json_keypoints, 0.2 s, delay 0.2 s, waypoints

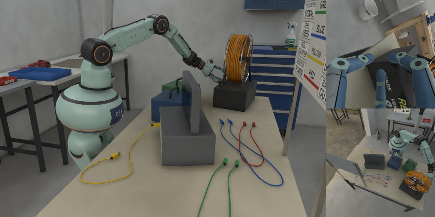R 553 551 100, 84 11 -53, 38 -82 42, 32, tips 0 -23 146, 21 12 147, -21 12 147. Base. Camera 629 -1129 493, -25 90 -34, 96 27 0
{"arm": {"points": [452.5, 537.7, 163.2, 543.8, 572.4, 88.8, 563.2, 529.9, 110.8], "thumb": [0.0, -23.4, 146.1], "index": [20.9, 12.0, 146.7], "middle": [-20.6, 12.4, 146.7]}, "base": [0.0, 0.0, 0.000]}

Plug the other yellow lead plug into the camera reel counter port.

{"arm": {"points": [423.0, 463.2, 198.4, 499.7, 501.8, 110.5, 524.0, 459.1, 128.6], "thumb": [0.0, -23.5, 146.1], "index": [20.7, 12.0, 146.8], "middle": [-20.7, 12.6, 146.7]}}
